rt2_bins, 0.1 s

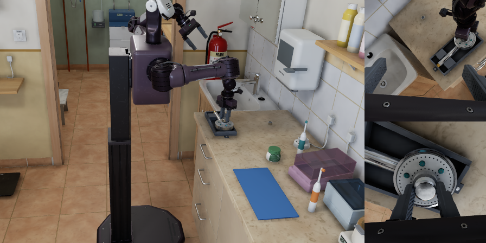R 462 73 78, -1 0 -100, 48 -88 0, 31. L 337 272 447, 65 -22 -73, -64 -68 -36, 110. Base. Camera -139 -1762 997, 17 88 -45, 98 -17 5

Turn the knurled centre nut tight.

0 128 128 128 128 128 85 254 128 128 128 128 128 128 0 128 128 128
